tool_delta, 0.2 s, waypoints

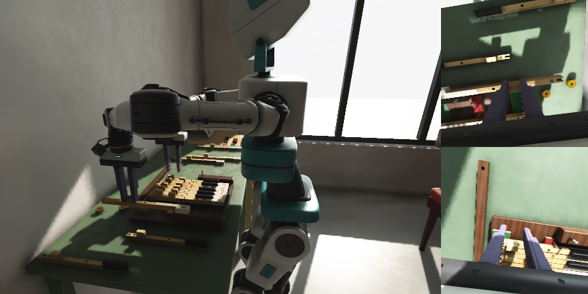R -211 451 966, 0 100 0, 99 0 -17, 36. L -294 411 664, -1 100 0, -99 -1 17, 25. Base. Camera 525, 0 34 94, 100 1 0

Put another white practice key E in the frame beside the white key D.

R601497496499500501500 L426442493501501500490 B500500500
